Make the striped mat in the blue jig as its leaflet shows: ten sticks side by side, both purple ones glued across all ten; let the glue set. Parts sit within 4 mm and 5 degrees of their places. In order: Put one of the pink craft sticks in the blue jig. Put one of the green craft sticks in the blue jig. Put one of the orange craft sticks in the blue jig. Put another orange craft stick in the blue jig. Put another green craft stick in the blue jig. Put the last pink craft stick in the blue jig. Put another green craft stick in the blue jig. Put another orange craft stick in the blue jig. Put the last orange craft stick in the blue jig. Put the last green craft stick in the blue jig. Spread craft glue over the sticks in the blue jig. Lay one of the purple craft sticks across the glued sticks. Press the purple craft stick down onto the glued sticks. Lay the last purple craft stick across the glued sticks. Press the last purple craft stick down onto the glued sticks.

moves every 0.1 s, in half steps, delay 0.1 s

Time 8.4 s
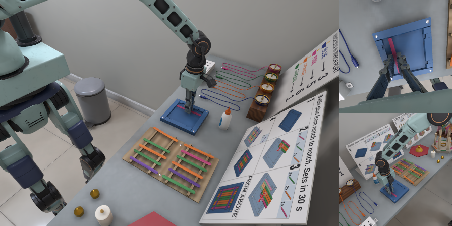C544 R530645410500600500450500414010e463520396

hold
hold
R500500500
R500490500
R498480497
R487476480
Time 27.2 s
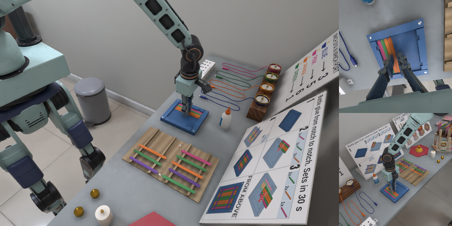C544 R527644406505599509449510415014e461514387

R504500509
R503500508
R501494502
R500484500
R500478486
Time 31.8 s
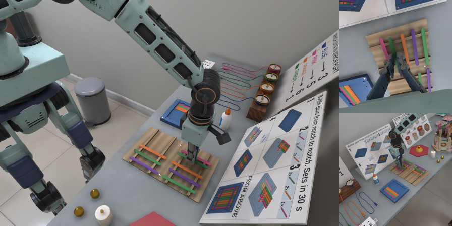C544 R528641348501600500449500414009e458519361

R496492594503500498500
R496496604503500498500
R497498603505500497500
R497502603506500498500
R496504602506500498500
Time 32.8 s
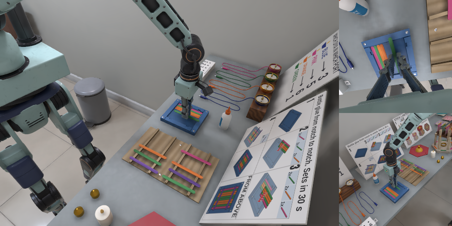C544 R526641399505600508449509415009e459512384

R498516511
R500508500
hold
R500500500
hold
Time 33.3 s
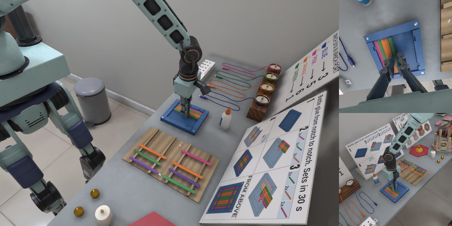C544 R526644404506599509449511415009e460514386

R500500500500500500505
hold
hold
hold
hold
R502500503
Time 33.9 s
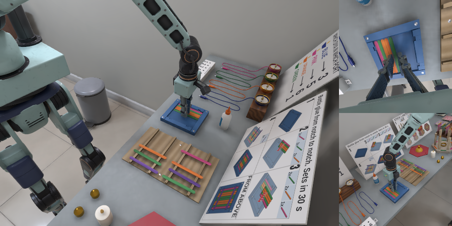C544 R526644404506599509449511415014e460513386

R506500508
hold
R501498504
R501490502
R501480497
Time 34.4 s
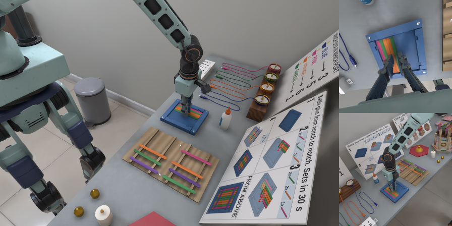C544 R526644405506599509449511415014e460514387

R503478476498500501500
R504482452497500502500
R507488425497498502500
R509492410497498502500
R512496403495500503500
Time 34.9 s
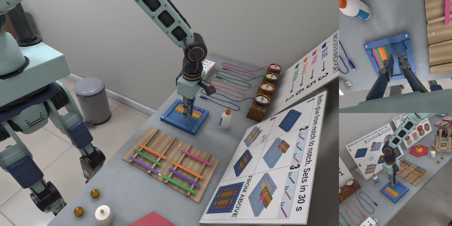C544 R528639393504600507450508414014e459511382

R510498404495500503500
R508500405495500503500
R509502402495500503500
R510506404495498503500
R509508407494498502500
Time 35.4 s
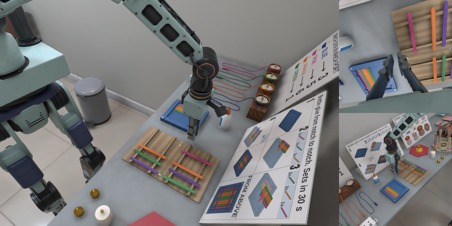C544 R531639367501600503450503414014e460516371

R508510422
R507512439497500502500
R505508465
hold
R499500498499500498500
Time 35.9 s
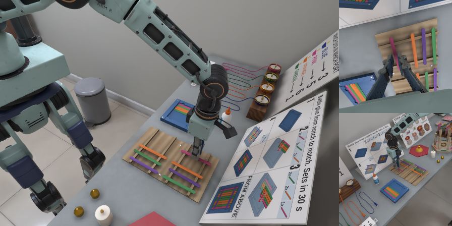C544 R532641351499600500450500413014e461523363

hold
R500500500
hold
R498506501
R497514499
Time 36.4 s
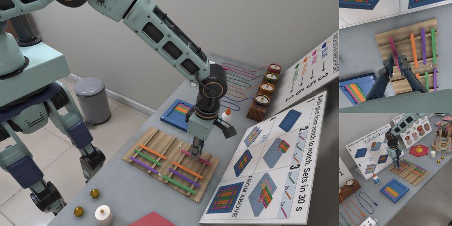C544 R532641351500600500450500413014e460522363

R497518499
R500516500
R500510500
hold
hold
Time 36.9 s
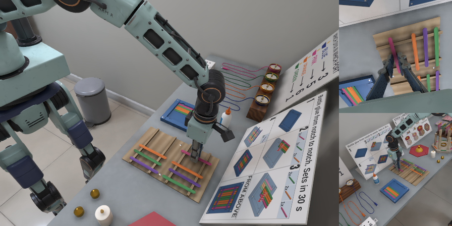C544 R532645351500600500450500413014e461524363

hold
R500500500500502500494
hold
R500500500500500500500
hold
R500494500
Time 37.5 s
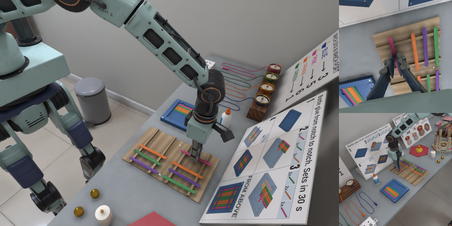C544 R532645351500600500450500414010e461524363

R500482500
R497476514
R492478539
R486484565
R482488587
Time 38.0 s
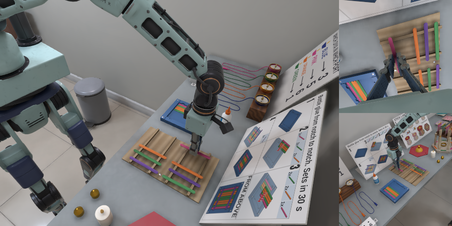C544 R531640357500600500450500414010e460520365

R477494595
R478500599500502500500e497474546
R478504599
R480506598
R480512588
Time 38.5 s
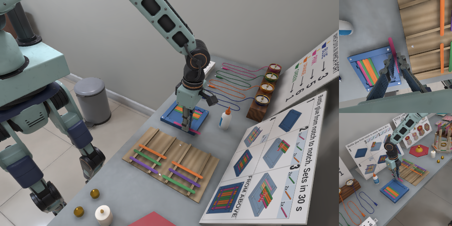C544 R525640383501600499449500414010e459512378

R483516574
R488518549
R494518523
R499514503
R502506499
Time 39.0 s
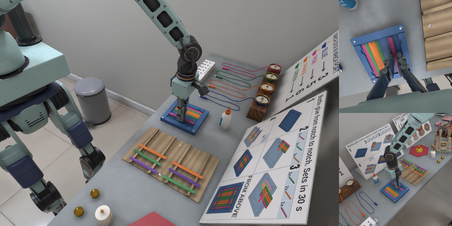C544 R521644397500600499449500414010e460512388

hold
hold
hold
R500500500500500500504
hold
hold
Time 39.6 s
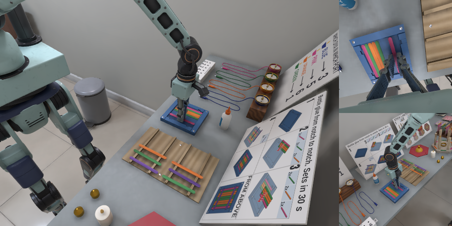C544 R522644397500600500449500414010e460513388

hold
R500494500
R500482500
R492476488
R479480469
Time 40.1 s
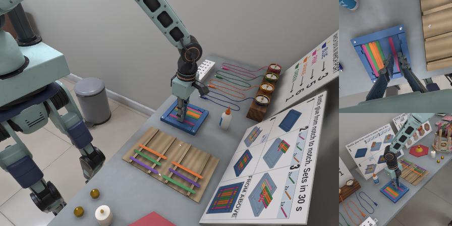C544 R522643397500600500449500414014e459511388

R466486446500502500500
R452490429
R445494419
R444496417
R444498417
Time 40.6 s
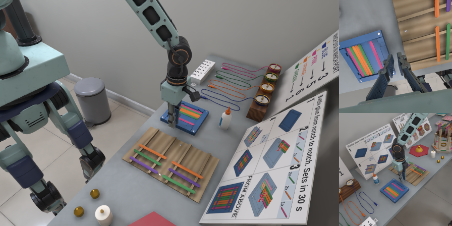C544 R512639382501600500448500414014e454503379

R442500418
R446502420501502502500
R445504419
R450508425
R459512439
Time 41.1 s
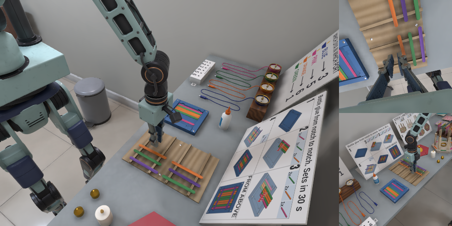C544 R497639360500600500448500415014e447497365

R472510459
R489506483
hold
hold
hold
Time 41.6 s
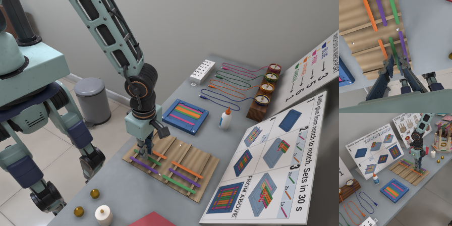C544 R491641350500600500448500415014e445497359

R500506500
R500514500
R500518500
R501516502
hold
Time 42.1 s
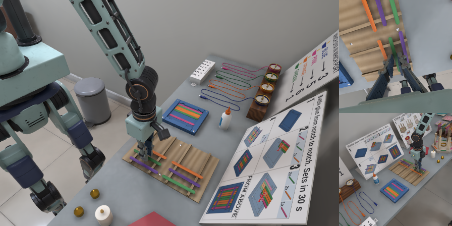C544 R491644350500600500448500415014e446499359

R500502500
hold
hold
R500500500500500500495
hold
hold
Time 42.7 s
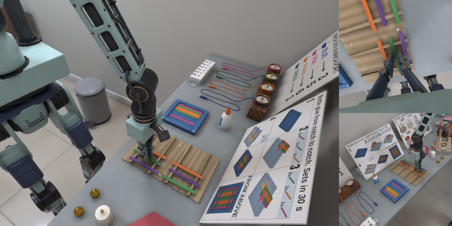C544 R491645350500600500448500415013e447500359

hold
R500498500
R500488500500500500497
R502478503500500500506
R516476523498500501500
R530482545497500502500
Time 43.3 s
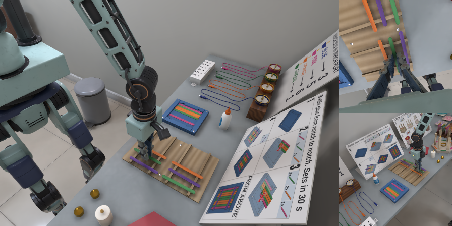C544 R491642351500600500448500415010e445498360

R545488566495500503500
R554492580495500503500
R557496585494498502500
R559500588496498501500
R560502589496498501500
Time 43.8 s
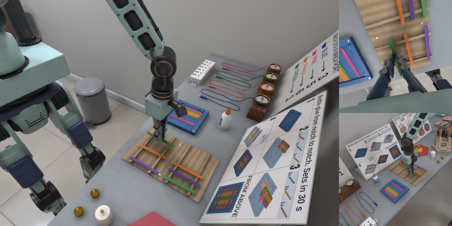C544 R503639368498600496448495415010e451500375

R558504586496500501500
R560506585496500501500e528544551
R557510585497498502500
R548514571497498502500
R538516556
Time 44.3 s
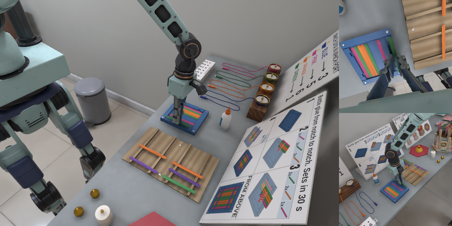C544 R518640392495600492449491414010e459510390

R520518530499500498500
R507516510
R502508499
hold
hold
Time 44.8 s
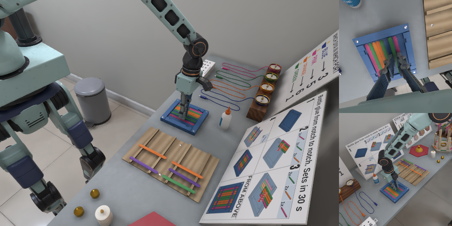C544 R524644400495599491449489415010e462517395

hold
R498496501
hold
hold
R500504500
hold
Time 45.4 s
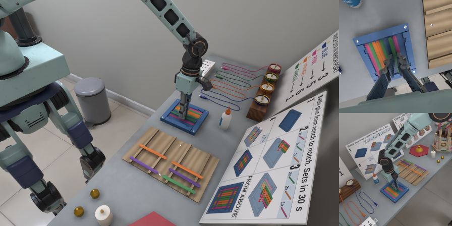C544 R523644400495599491449490414010e461517395

hold
hold
R500500500500500500510
R500500500500500500504
hold
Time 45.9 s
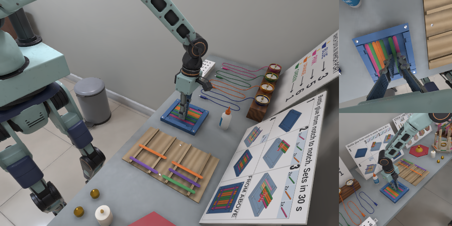C544 R523644400495599491449490414011e461517395

hold
R499500498
R492502488
R487502477
R488502479
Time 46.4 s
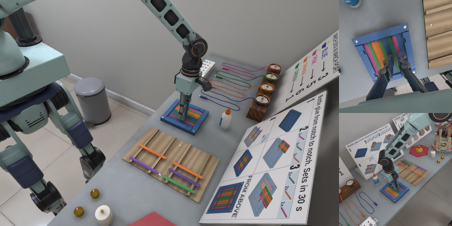C544 R523644399495599491449490414014e461517395

R495500489
R499492498
R497480495
R485476478
R470480455504500499500
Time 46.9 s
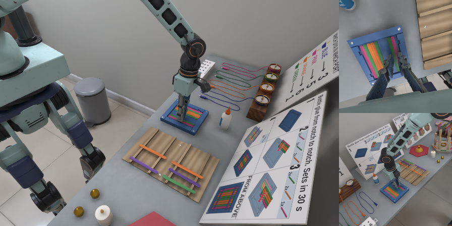C544 R521642396495599491449490414014e460514393

R455488434506500498500
R446492416506500498500
R442496414506498498500
R442498414506498498500
R442502414506498498500
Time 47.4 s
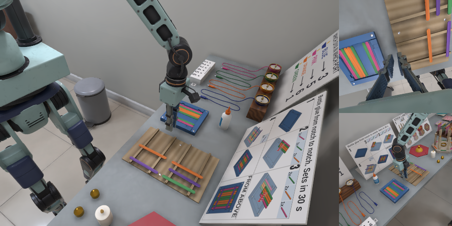C544 R509639378497600495450494414014e454503380

R443504415505500497500
R451510427505500497500
R463512445
R480510470
R492504488501500502500
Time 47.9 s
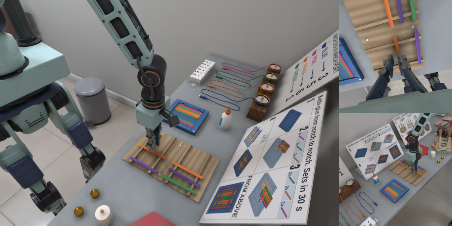C544 R496641358501600500451500413014e447498364

hold
R500500500
R498502501
R498508501
R500514500
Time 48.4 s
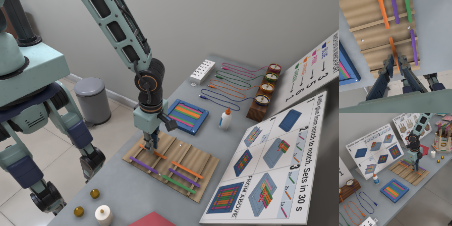C544 R495641356500600500451500413014e447498363

R502516499
R500514500
R500508500
hold
R500500500
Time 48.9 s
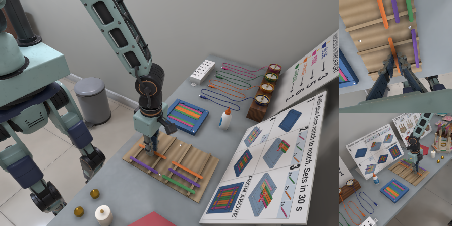C544 R495645356500600500451500413014e448501363

hold
R500500500500500500495
hold
hold
hold
R500498500500500500497
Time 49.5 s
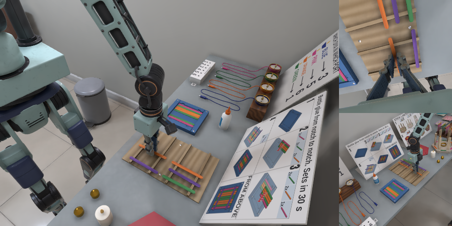C544 R495645356500600500451500413010e448501363

R500488500
R502478503
R513478520498500501500
R527482540497500502500
R540488560494502502500
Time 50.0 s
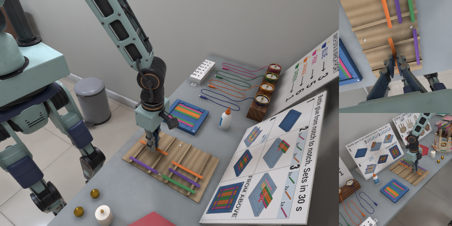C544 R497641359499600500451499413009e447499364

R548492571494502502500
R553496578495500503500
R550500575497500502500
R552502576496500501500
R552504576494502502500
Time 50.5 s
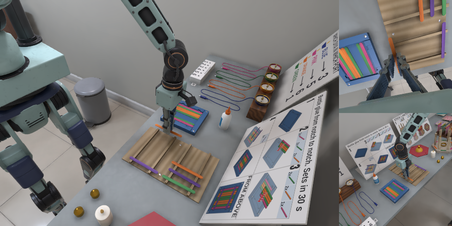C544 R509639379497600495450494414009e454502380

R552506576
R549510573497500502500
R543514563496500501500
R531518549
R516518528
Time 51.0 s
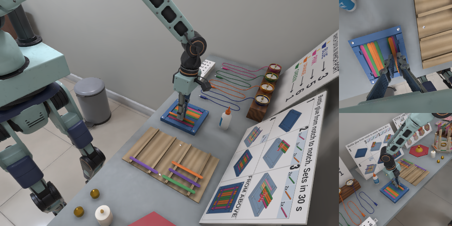C544 R523642399495599491449489415009e461515396

R507514507500500500500
R502508499
hold
hold
hold
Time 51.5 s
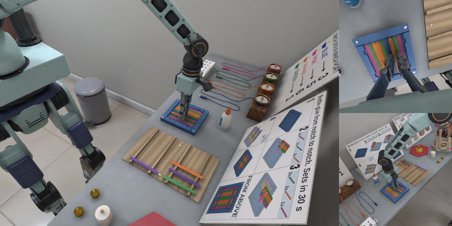C544 R523644400495599491449489415009e462518396

R500500500500500500504
hold
hold
hold
R499502498
R494502492
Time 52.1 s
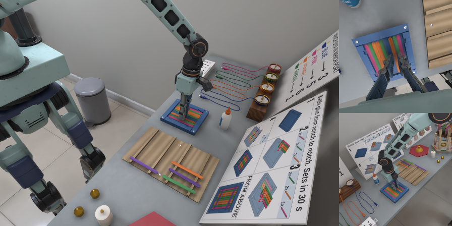C544 R523644400495599491449489415013e462517396

R490502482
R492502484
R494500492
R499490498
R499480496
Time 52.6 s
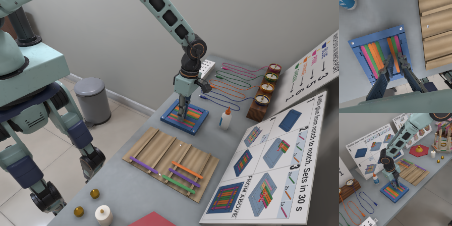C544 R522644397495599491449490415014e461516395

R502478474502500499500
R501484448503500498500
R502488421504500499500
R502492407504500499500
R503496397505500497500e495496424
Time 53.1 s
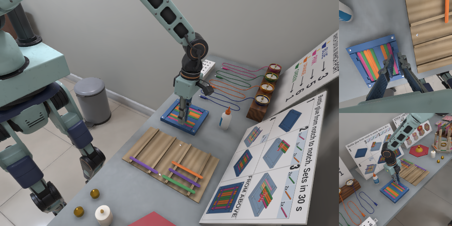C544 R522639387496600493449491414014e459512388

R502498400505500497500
R503498394505500497500
R503502397505500497500
R504504398503500498500
R502506402503500498500
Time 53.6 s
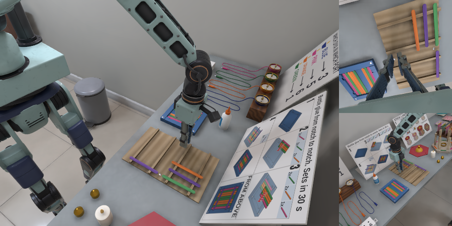C544 R523639359499600497449497414014e458513368

R503510416503502498500
R501512434503502498500
R503510464502500499500
hold
R500500500
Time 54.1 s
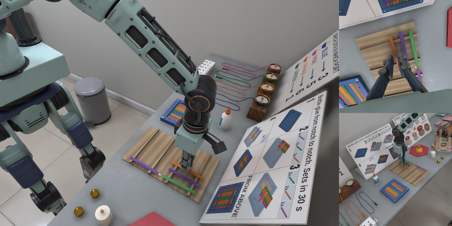C544 R524641339500600501448500414014e456518356

hold
hold
hold
R500506500
R500512500
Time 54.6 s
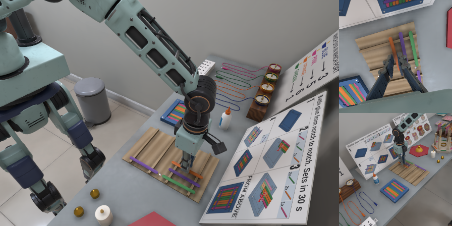C544 R524641339500600500448500414014e456518356

R500516500
R500516500
hold
hold
hold
